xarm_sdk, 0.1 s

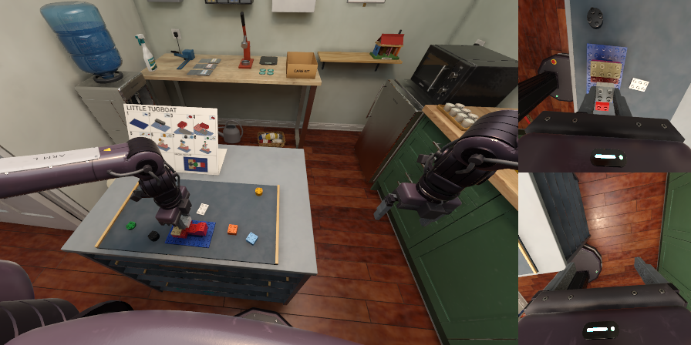R 438 -334 206, 0 0 -100, 0 -100 0, 110. L 382 305 105, 0 0 -100, 100 6 0, 30. Base. Camera 133 12 671, 66 10 -75, 16 -99 0
right.set_servo_cartesian([438.3, -334.5, 206.2, 180.0, 0.1, 0.0])
right.set_gripper_position(850)
left.set_servo_cartesian([381.8, 304.7, 105.4, 179.9, 0.1, 93.3])
left.set_gripper_position(235)
base.move(0.0, 0.0, 0.0)

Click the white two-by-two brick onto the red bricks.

right.set_servo_cartesian([438.4, -334.4, 205.8, 179.9, 0.1, 0.0])
left.set_servo_cartesian([381.4, 303.1, 103.8, 180.0, 0.2, 93.5])
left.set_gripper_position(3)
